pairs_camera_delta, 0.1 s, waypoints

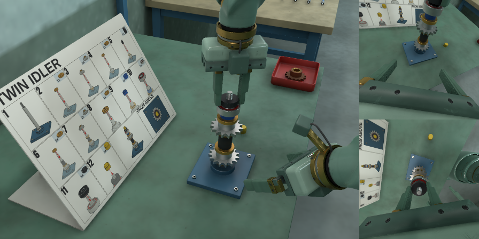R 98 -43 749, 0 81 59, 99 -7 11, 36. L 177 98 722, -47 16 87, 80 -36 49, 110. Base. Camera 610, 0 -80 -60

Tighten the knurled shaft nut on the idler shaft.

R: position x=+0 y=-1 z=+0 rotation rx=-0.1 ry=+24.1 rz=+17.8 grip=-36 | L: position x=+0 y=+0 z=+1 rotation rx=+0.3 ry=-0.2 rz=-0.2 grip=+1 | base forward=+0 left=+1 turn_left=+0.0
